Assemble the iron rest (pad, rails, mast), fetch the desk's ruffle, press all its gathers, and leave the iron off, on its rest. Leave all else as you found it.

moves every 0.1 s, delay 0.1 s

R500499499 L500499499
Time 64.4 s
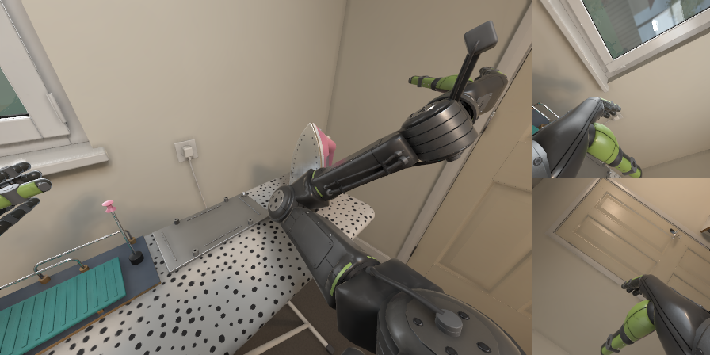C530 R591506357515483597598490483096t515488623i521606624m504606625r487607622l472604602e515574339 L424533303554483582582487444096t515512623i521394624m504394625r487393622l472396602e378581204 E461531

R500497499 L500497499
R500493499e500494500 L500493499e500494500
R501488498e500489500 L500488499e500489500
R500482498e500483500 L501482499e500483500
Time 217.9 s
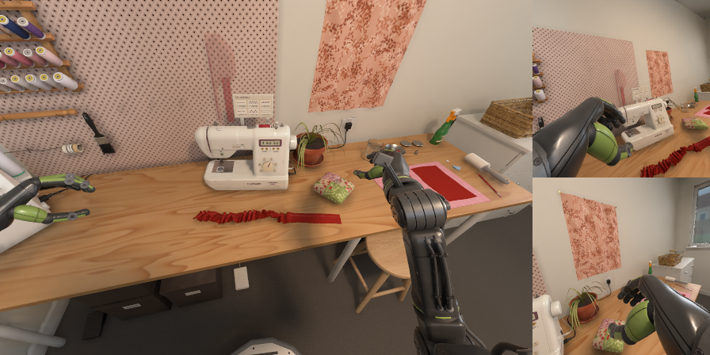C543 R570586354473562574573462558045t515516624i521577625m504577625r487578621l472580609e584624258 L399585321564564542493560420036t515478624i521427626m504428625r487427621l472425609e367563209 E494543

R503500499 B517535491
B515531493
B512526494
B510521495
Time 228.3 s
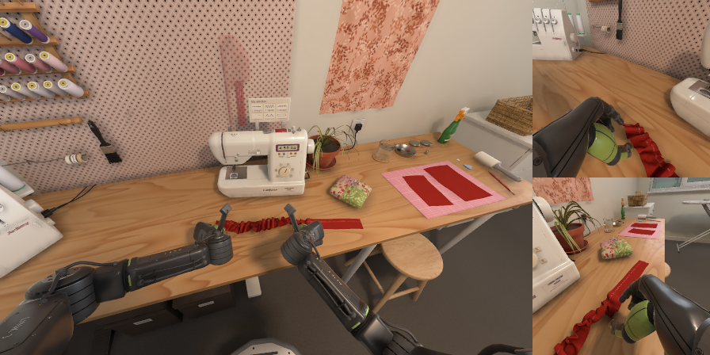C543 R535658352481579559595500531021t515522624i515572625m507544575r490540566l479539560e567630257 L454658351518579559596500471022t515479624i515428626m506456574r490460566l479461560e407604277 E494543

R500514521e496496516 L498513521
R500515515e494498511 L499514515
R499514508e495499506 L500514508
R499514504e496500503 L500514503e509510496
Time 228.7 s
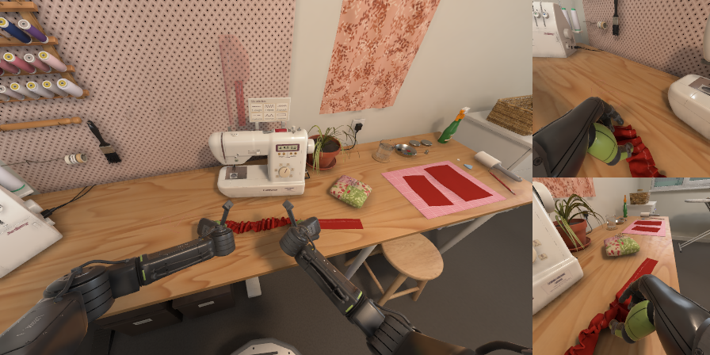C543 R535664358481579558595500531021t515522624i515572625m507544575r490540566l479539560e566629260 L454664357517579559596500472022t515479624i515428626m506456574r490460566l479461560e411605278 E494543

R500512503e497499503 L500513502e509512492
R501507501 L500508500e506509495
R501502500 L500502500
hold
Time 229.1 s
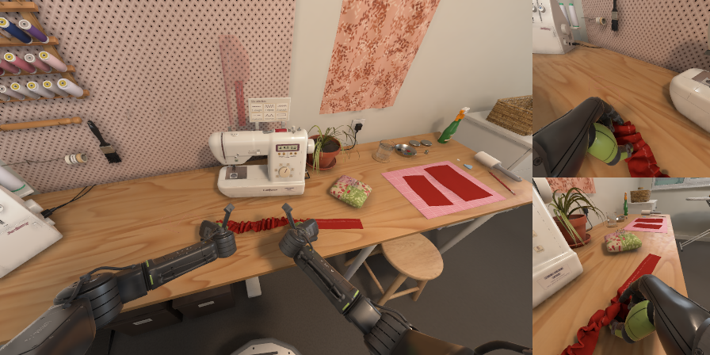C543 R534669360481579559595500531021t515522624i515572625m507544575r490540566l479539560e564629262 L454669358517579559596500472022t515479624i515428626m506456574r490460566l479461560e414609277 E494543

hold
R500499499
hold
L500499500
R500499500
R500500500 L501499500
L501500500
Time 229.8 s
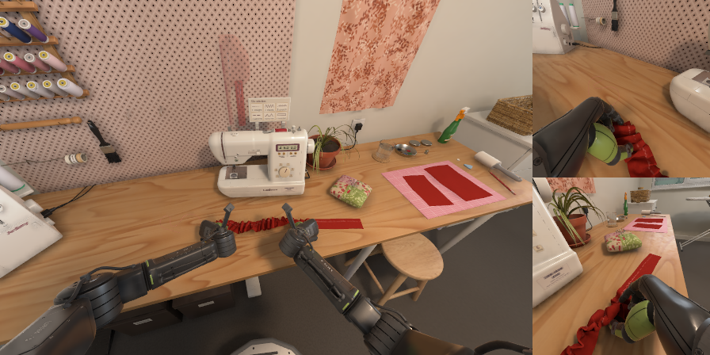C543 R535669360481579558595500531021t515522624i515572625m507544575r490540566l479539560e564629262 L454669359517579559596500472022t515479624i515428626m506456574r490460566l479461560e415609277 E494543

Rt500504500i500495500 Lt500495500i499505500
R499500500 L501499499
R497500500i500495500 L503499499t500495500i500505500
Rt500503500i500495500 Lt500496500i500506500
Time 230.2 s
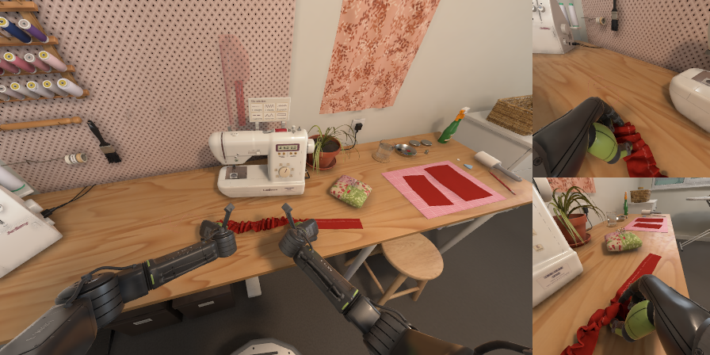C543 R534669360481579558595500531016t515525624i515568625m507543574r490540566l479539560e564629262 L454669359517579559596500472016t515475624i515431626m506456574r490460566l479461560e415609277 E494543

R497499499t500503500i501495500 L503499500t500496500i500506500
R497500499i501495500 L503499500t500496500i500506500
R497500499t500503500i501495500 L503499499t500496500i501506500
R497499500t500503500i500495500 L502499499t500496500i501506500
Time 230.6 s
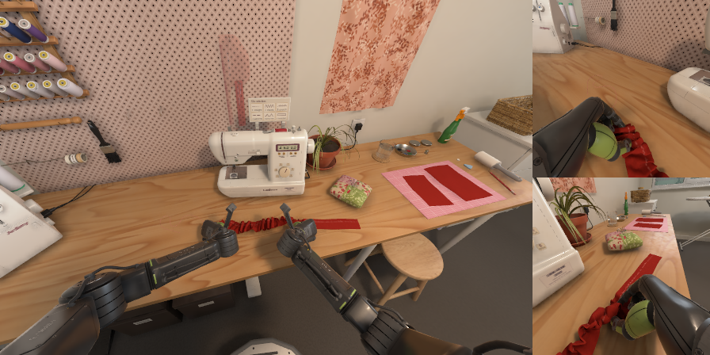C543 R533670360481579558595500531010t515528624i516563625m507543574r490540566l479539560e563629262 L456669359517579559596500472008t515470624i515438626m506456574r490460566l479461560e416610277 E494543

R497499500t500503500i500495500 L503499499t500496500i501506500
R497500499t499503500i500495500 L503499500t500496500i501506500
R497500499t500503500i501495500 L503499500t500496500i501506500
R497500499t500503500i501494500 L503499500t500495500i501506499
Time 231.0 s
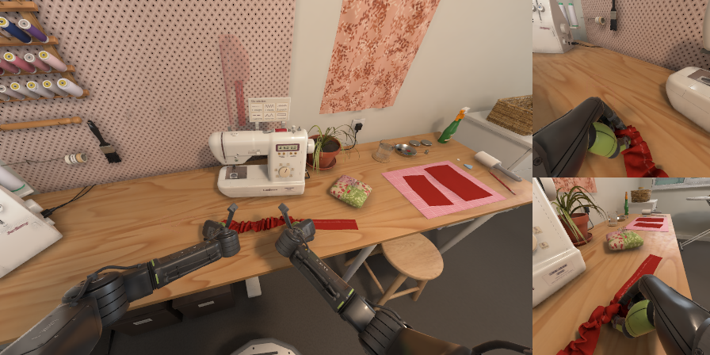C543 R531670360481579559595500531003t515532624i516557626m507543574r490540566l479539560e562629263 L457669359517579559596500472000t515465624i517445626m506456574r490460566l479461560e417610277 E494543

R497500499t500503501i501494500 L503500500t500495500i501507498
Rt499503500i500494499 L503500500t500495500i501507498
R498499500t499503500i500494498 L503500499t500494500i500505499
R498500500t499505500i501495498 L502500499t500496499i500503499
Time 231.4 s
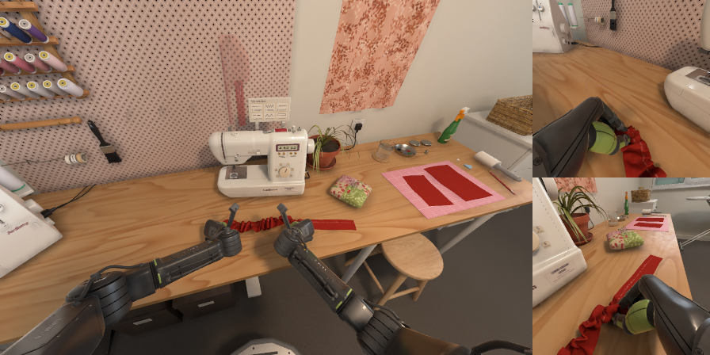C543 R531670360481579559595500531000t516535624i517551626m507543574r490540566l479539560e561629263 L458669359517579559596500472000t515463625i517447626m506456574r490460566l479461560e418610278 E494543

Lt500490497i501509497m500500499r500500499l500499499
Rt500505499i501494498l500500499 Lt501486495i502514495m500500497r500500497l500500497
R500500499t500511497i502488496m500500498r500500498l500500498 Lt502482494i503516494l501500497
Rt501516494i503483493m500500497r500500497l501500497 Li503517493m500500497r500500497l501500497
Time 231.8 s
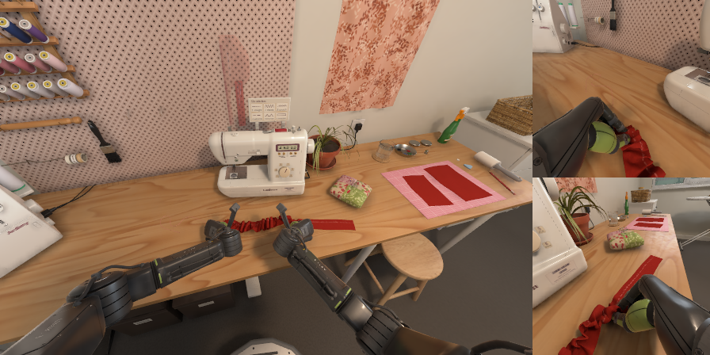C543 R530670361481579559595500531000t516535625i517550625m507544574r490540566l478539559e561629263 L458669359517579559596500472000t515463625i517448626m506456572r491460564l479461557e418610278 E494543

Rt501517494i503482493 Lm500500497r500500497l501499497
R500499499m500500497r500500497l501501497 L501499500t500480493i499517493m500500497
R500492499m500500497r500500497 L501492499m500500497r499500497l500500498
R500481499m500500497l501500498e506497505 L500482499m500500497r499500497l500500498
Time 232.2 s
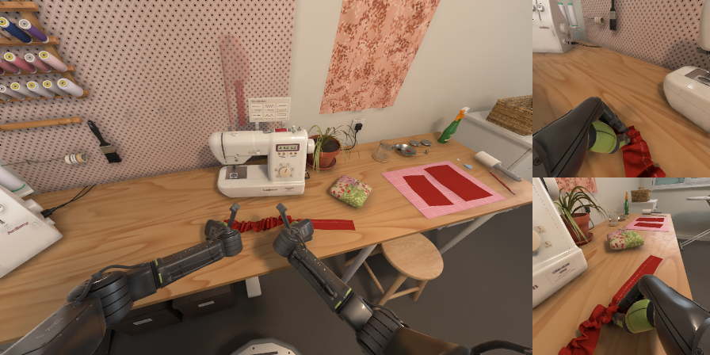C543 R530669360481579558595500531000t516535625i517549625m507544570r490540562l479540556e561629263 L458668359517579559596500472000t514463625i518450625m506456568r491460561l479460554e418610278 E494543

R502467499501500500500t500513496i502487495m500500497r500500497l500500498e514494510 L501468499501500500500t503481494i502515494m500500497l500500498
R505457499502500500500t500509497i502491496m500500497l500500498e514494509 L505457498502501499500t503486496i502511496m501500497r500499497l500499498
R510453497504500501500t500511497i502489496m500500497r500500497l500500498e510498501 L511452497503501498500t503487496i501510496
R516452497505500501500t500512496i502488495m500500497r500501498l500501498 L516451495505502498500t503485496i502511496m500499498l500499499
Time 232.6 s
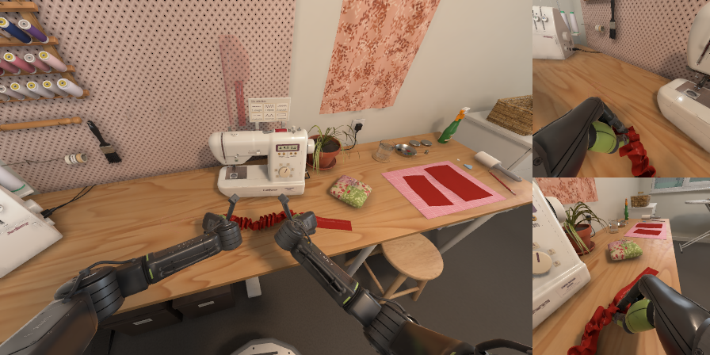C543 R531655360481578560595500531000t515535625i517549625m507544567r490540560l479540554e565628265 L460655359519578560596499471000t513463626i517450625m506456565r490460558l479460552e415607279 E494543

R520452496506500502500t501515496i502487495m500500497r500501498 L520452494506503498500t503483495i502513495r500498499l500499499e498491508
R522453496507499502500t501516495i503486494m500501498 L522453494507503498500t504482494i503514494e501491509
R523453496508499502500t501517494i503484493m500501498r499501499l500501499 L524453494508504497500t504480494i502516494m500500499e504492510
R523453496508500503500t501516495r499501499 L523454493508504497500t503479493i500516493e506492510
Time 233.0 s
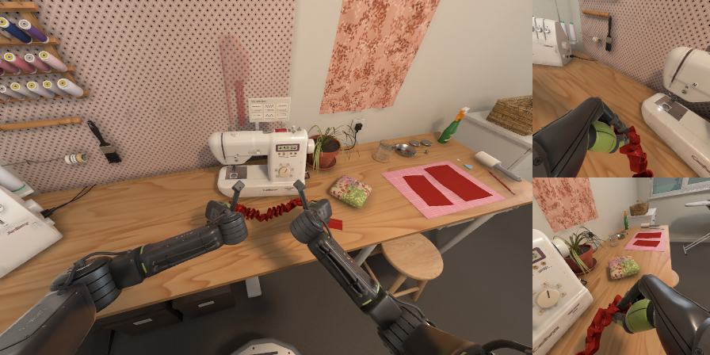C543 R540634359478571567595500531000t515536625i517550625m507544564r490541557l479541552e572627264 L469634357524571566594499467000t513463626i522452625m506455563r490458556l478459551e414603282 E494543

R522453495508500503500t501511497i502489496l500501499 L523453493507503497500e509492511
R522453496507500502500t501509497i502490496r500502499 L523453493507503497500e511490513
R522454496507500502500m500500501r500501500l500500501 L523454493507503497500t506482494i501515493e512490513
R522453496508499502500m500500502 L523453493508504497500t506484495i501513494e514489514
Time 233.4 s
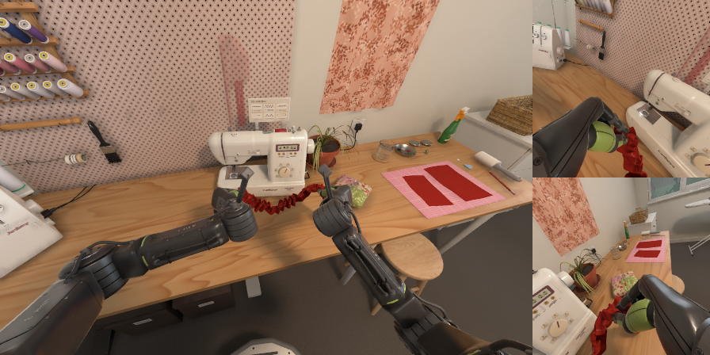C543 R549614358476562574595500532000t515535625i517549625m507545563r490542556l478542551e580624265 L479614354530562572593498462000t510461625i519450625m506455563r490458556l478459551e417600287 E494543

R522453496508499502500i501492497r500500501 L523454493508504497500t505488497i500509497e515488514
R522453495507500502500t500511497 L523453493507503497500t506489497m500500501e517486515
R522453495508500503500 L523453493507503497500r500500501l500500501e519484516
R521453496508499503500 L522453494508503497500m500500502
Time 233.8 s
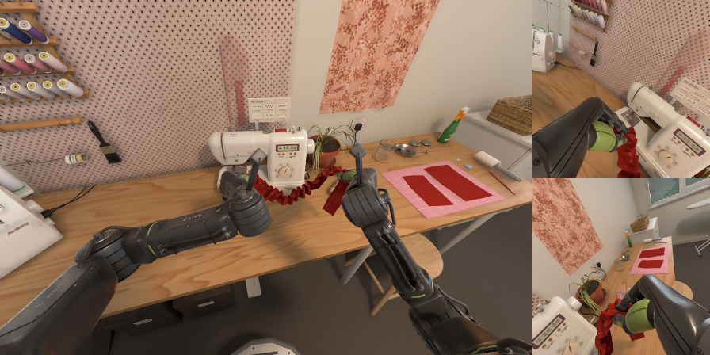C543 R560591356472551581595500532000t515534625i517548624m507545565r490543557l478542552e588619268 L490591351538552577590499457000t509461625i517450625m506455563r490457556l478459551e425593295 E494543

R520455496507499502500 L521455494507503497500
R519456496507500502500e512486512 L520457494507503498500l501500501e519482513
R515465496506500502500 L516466494506503498500
R511474497504500501500 L511475495504502498500e513493505
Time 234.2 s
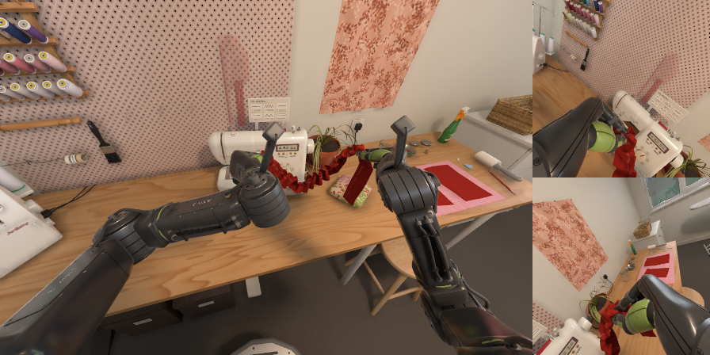C543 R567574355470543585594500533000t515534625i517548624m507545565r490543557l478542552e592615272 L498575349542543580588500453000t509461625i517450625m506455565r490458557l478459552e432587299 E494543

R505486498502500500500 L505486497502501499500e509501501
Le505503499
L499499499
R499499499
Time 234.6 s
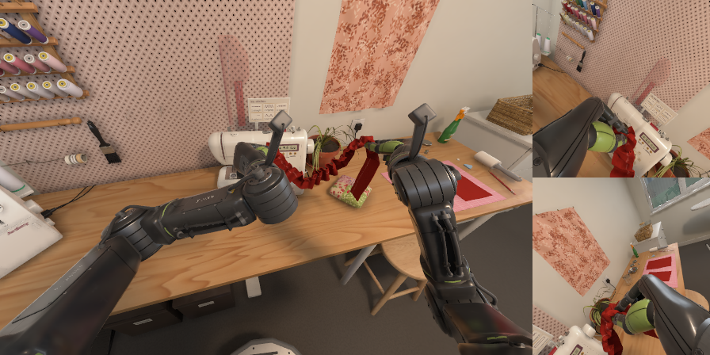C543 R570570354470541586594499533000t515534625i517548624m507545565r490543557l478542552e594612274 L500570348544541580588500452000t509461625i517450625m506455565r490458558l479459552e436586300 E494543

hold
hold
hold
hold
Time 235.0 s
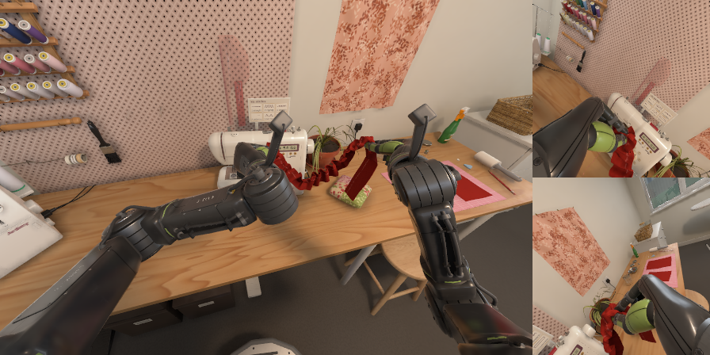C543 R570570355470541586594499533000t515534625i517548624m507545565r490543557l478542552e594612274 L501570348544541580588500452000t509461625i517450625m506455565r490458558l479459552e436586300 E494543

R498498498
L498499498
hold
R498499499 L498499499
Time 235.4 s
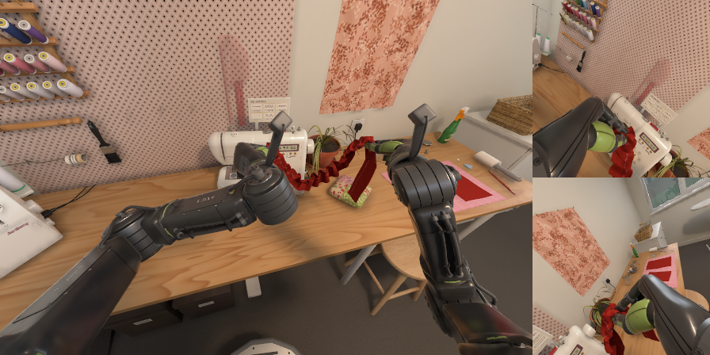C543 R570569354470541586594499533000t515534625i517548624m507545565r490543557l478542552e594612274 L500570348544541580588500452000t509461625i517450625m506455565r490458558l479459552e436586300 E494543

hold
hold
hold
B500497497
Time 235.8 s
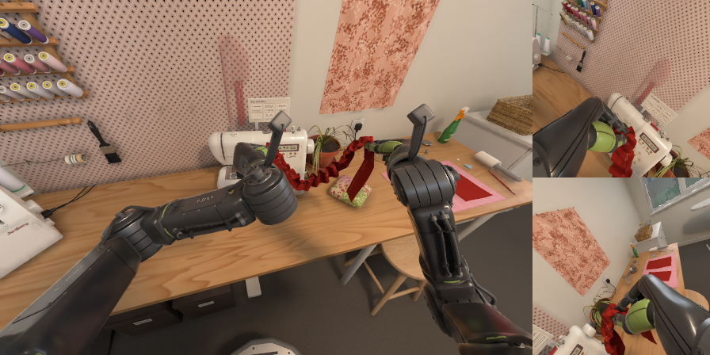C543 R569570354470541586594499533000t515534625i517548624m507545565r490543557l478542552e594612274 L500570348544541580588500452000t509461625i517450625m506455565r490458558l479459552e436586300 E494543

B500493493
B501489489
B501484484
B502479479
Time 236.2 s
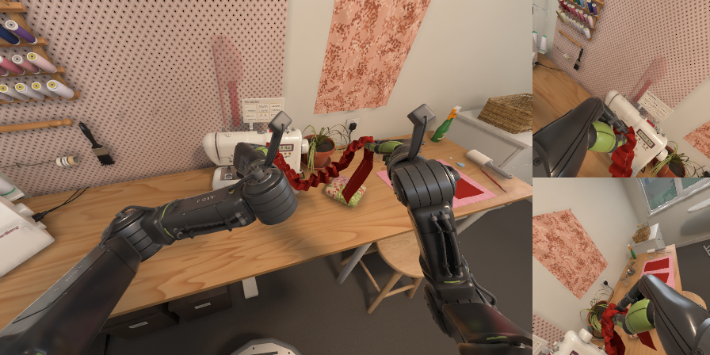C543 R570569355470541586594499533000t515534625i517548624m507545565r490543557l478542552e593612274 L501570349544541580588500452000t509461625i517450625m506455565r490458558l479459552e435586300 E494543

B502475475
B502471471
B501467467
B502464463
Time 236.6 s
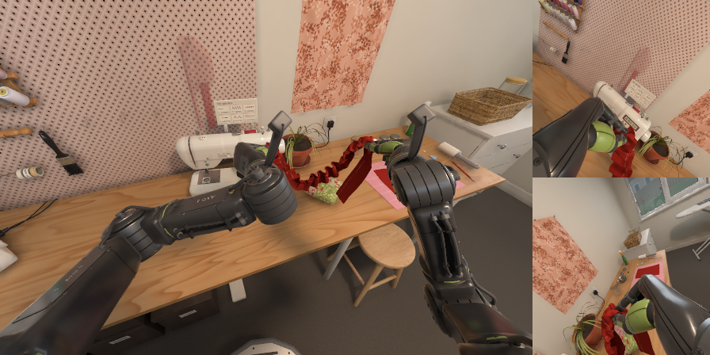C543 R570570354470541586594499533000t515534625i517548624m507545565r490543557l478542552e592612274 L501570348544541580588500452000t509461625i517450625m506455565r490458558l479459552e434586299 E494543

B502460460
B502456456
B502453453
B502450449
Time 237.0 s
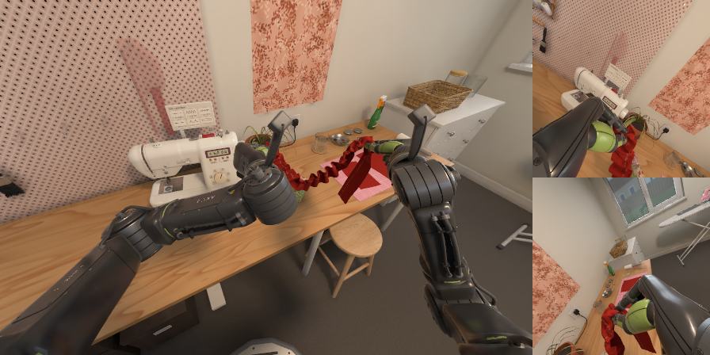C543 R570570354470541586594499533000t515534625i517548624m507545565r490543557l478542552e594612274 L501570348544541580588500452000t509461625i517450625m506455565r490458558l479459552e436586300 E494543

B502447447
B502444444
B502442442
B502440440
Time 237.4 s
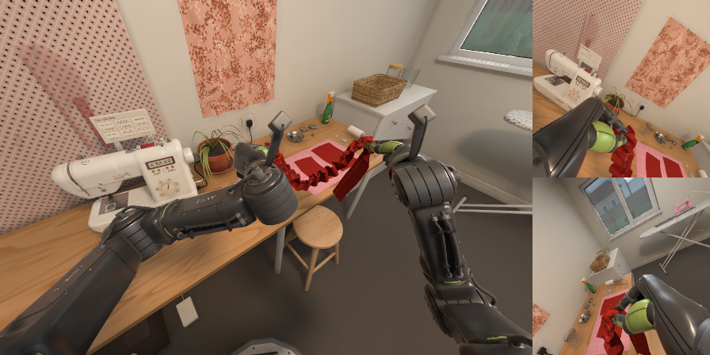C543 R570570354470541586594499533000t515534625i517548624m507545565r490543557l478542552e590612275 L501570348544541580588500452000t509461625i517450625m506455565r490458558l479459552e431586298 E494543

B501438438
B501437436
B502437436
B502435434
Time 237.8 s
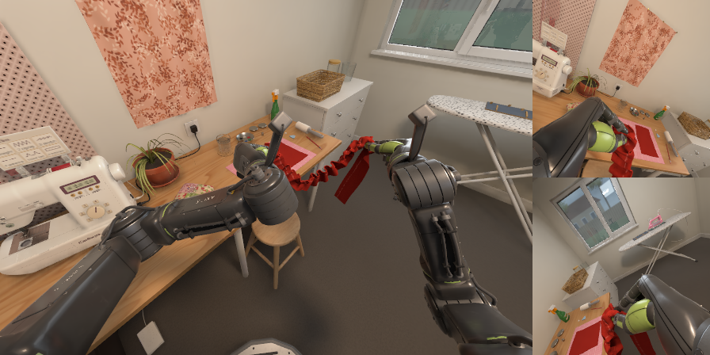C543 R570570354470541586594499533000t515534625i517548624m507545565r490543557l478542552e594612273 L501570348544541580588500452000t509461625i517449625m506455565r490458558l479459552e436586300 E494543

B501435434
B501435434
B502436436
B502435435
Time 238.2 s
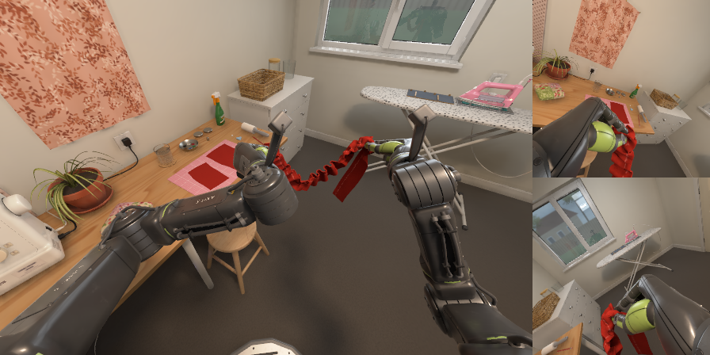C543 R569570354470541586594499533000t515534625i517548624m507545565r490543557l478542552e589612275 L500570348544541580588500452000t509461625i517449625m506455565r490458558l479459552e430586297 E494543

B502437437
B502438438
R499498498 B502440440
B502441441
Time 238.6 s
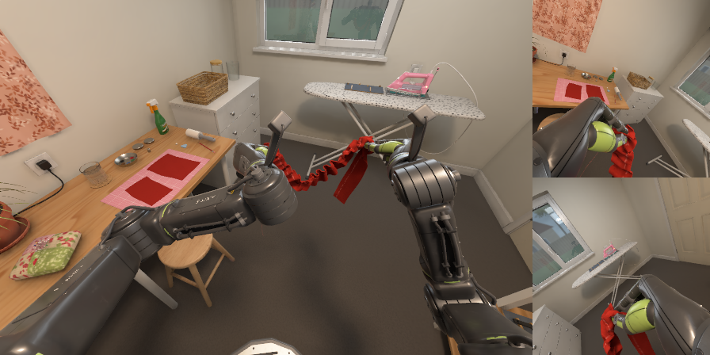C543 R569570354470541586594499533000t515534625i517547624m507545565r490543557l478542552e593612273 L500570348544541580588500452000t509461625i517449625m506455565r490458558l479459552e435586299 E494543

B502444443
B501446445
B501449449
B502452452
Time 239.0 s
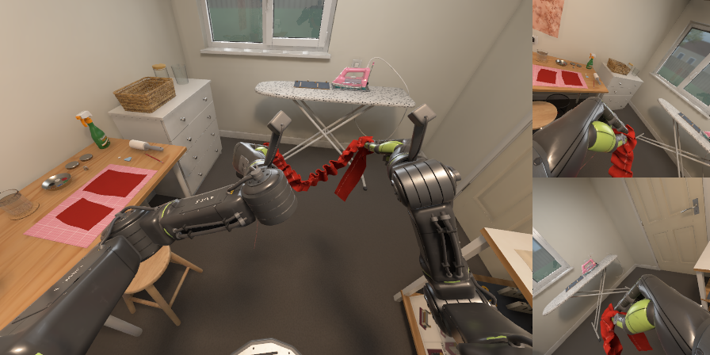C543 R569570354470541586594499533000t515534625i517547624m507545565r490543557l478542552e589612275 L500570348544541580588500452000t509461625i517449625m506455565r490458558l479459552e431586298 E494543

B502456455
B502459458
B502462462
B502466466
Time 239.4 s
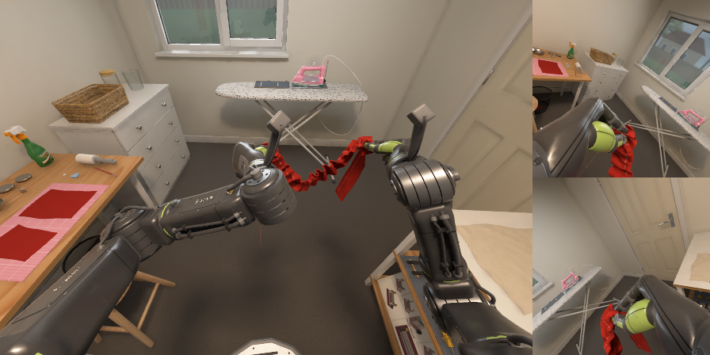C543 R569569354470541586594499533000t515534625i517547624m507545565r490543557l478542552e590612275 L500570348544541580588500452000t509461625i517449625m506455565r490458558l479459552e432586298 E494543

B502469470
B502474474
B501478478
B501483482
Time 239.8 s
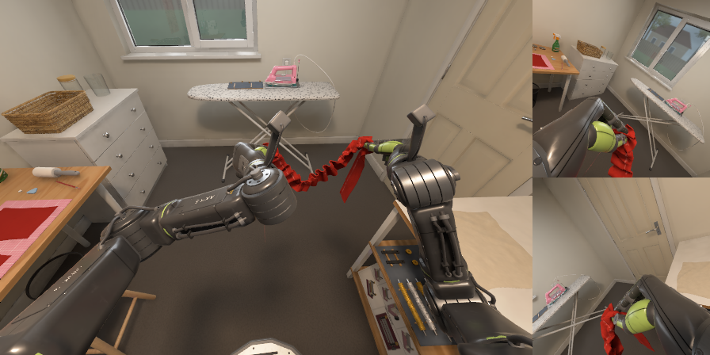C543 R569570354470541586594499533000t515534625i517547624m507545565r490543557l478542552e591612275 L500570348544541580588500452000t509461625i517449625m506455565r490458558l479459552e433586299 E494543

B501487487
B501492492
hold
B501499499
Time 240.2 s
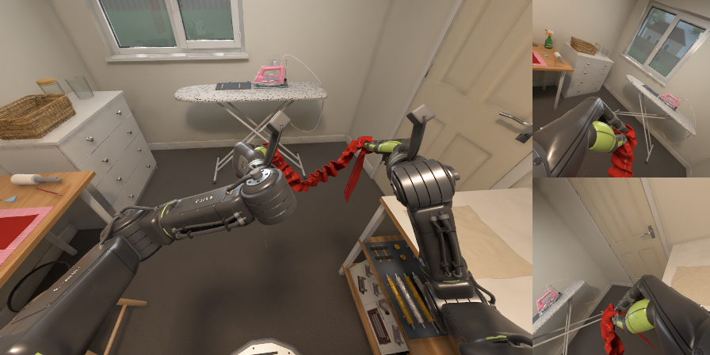C543 R569570354470541586594499533000t515534625i517547624m507545565r490543557l478542552e593612274 L500570348544541580588500452000t509461625i517449625m506455565r490458558l479459552e434586300 E494543

B503500500
B506500500
B509499500
B512498500
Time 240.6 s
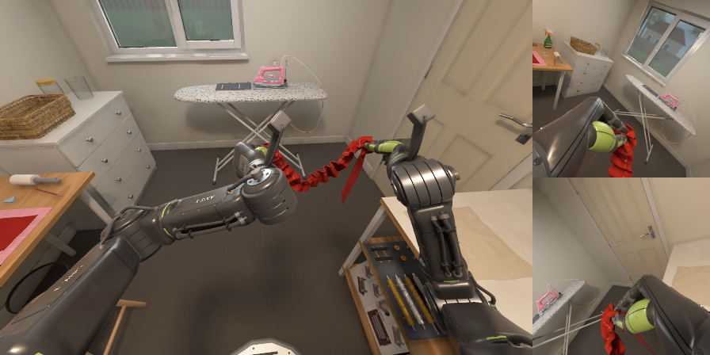C543 R569569355470541586594499533000t515534625i517547624m507545565r490543557l478542552e594612275 L500570349544541580588500452000t509461625i517449625m506455565r490458558l479459552e436586301 E494543

B515498500
B518498500
B521498500
B524498500
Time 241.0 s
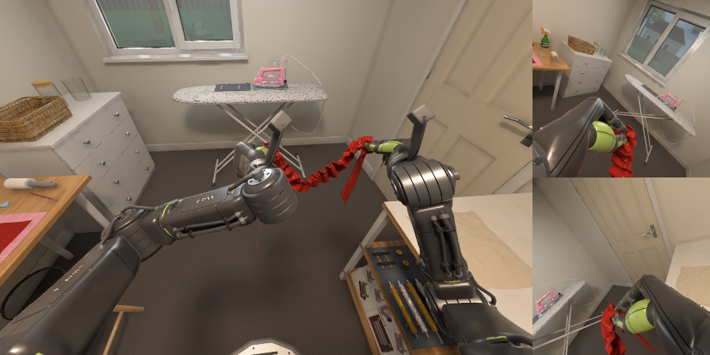C543 R569570355470541586594499533000t515534625i517547624m507545565r490543557l478542552e593612274 L500570349544541580588500452000t509461625i517449625m506455565r490458558l479459552e435586300 E494543

B526497500
B528497500
B531496501
B533496501
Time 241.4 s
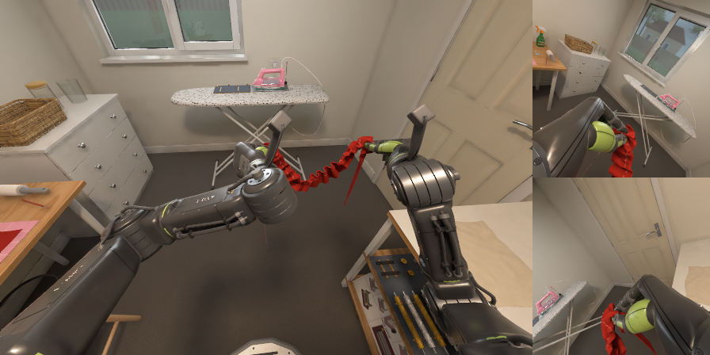C543 R569570355470541586594499533000t515534625i517547624m507545565r490543557l478542552e594612274 L500570349544541580588500452000t509461625i517449625m506455565r490458558l479459552e436586300 E494543

B536496500
B539496500
B541496500
B543495500
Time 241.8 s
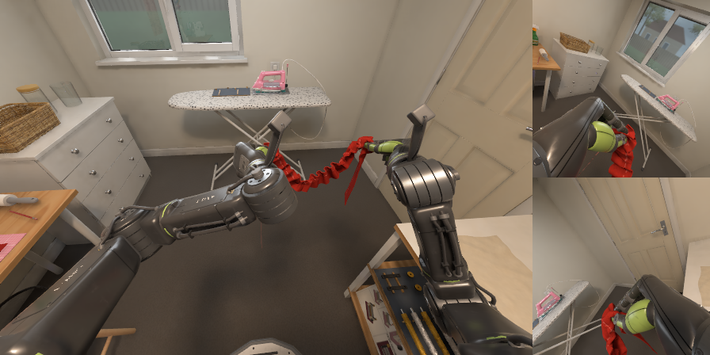C543 R569569355470541586594499533000t515534625i517547624m507545565r490543557l478542552e593612272 L500570349544541580588500452000t509461625i517449625m506455565r490458558l479459552e436586298 E494543

B545495500
B547495501
B549495500
B551494500
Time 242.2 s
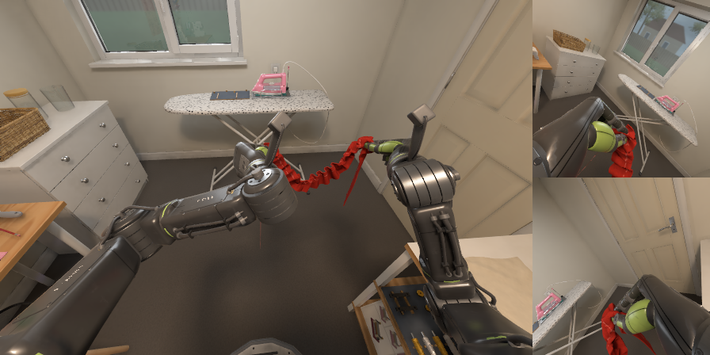C543 R569570355470541586594499533000t515534625i517547624m507545565r490543557l478542552e593612271 L500570349544541580588500452000t509461625i517449625m506455565r490458558l479459552e436586298 E494543

B553494500
B554494501
B556494500
B558494500
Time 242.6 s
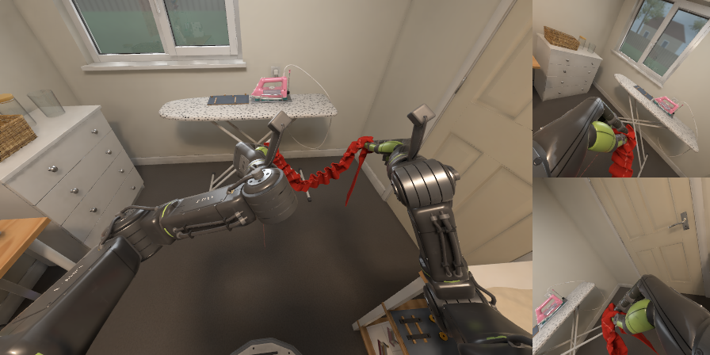C543 R569570355470541586594499533000t515534625i517547624m507545565r490543557l478542552e593612274 L500570349544541580588500452000t509461625i517449625m506455565r490458558l479459552e436586300 E494543

B559494500
B559493501
B561493501
B561493500
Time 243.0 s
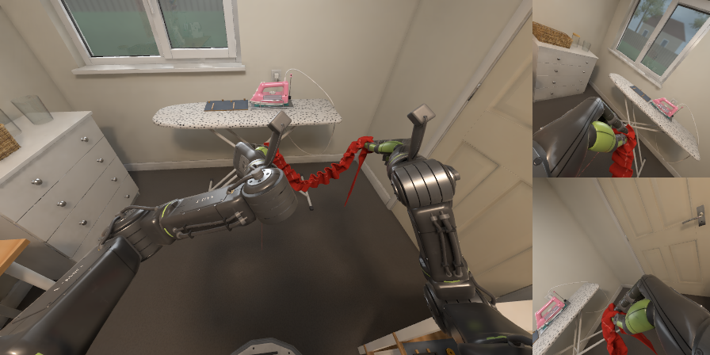C543 R569570354470541586594499533000t515534625i517547624m507545565r490543557l478542552e594612274 L500570349544541580588500452000t509461625i517449625m506455565r490458558l479459552e436586300 E494543

B562493500
B563493500
B564493501
B564493501
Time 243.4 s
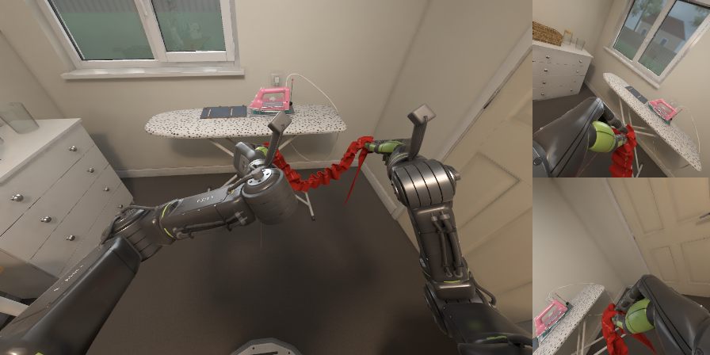C543 R569569354470541586594499533000t515534625i517547624m507545565r490543557l478542552e593612271 L500570349544541580588500452000t509461625i517449625m506455565r490458558l479459552e436586297 E494543

B564493500
B565493500
B564493500
B565493501
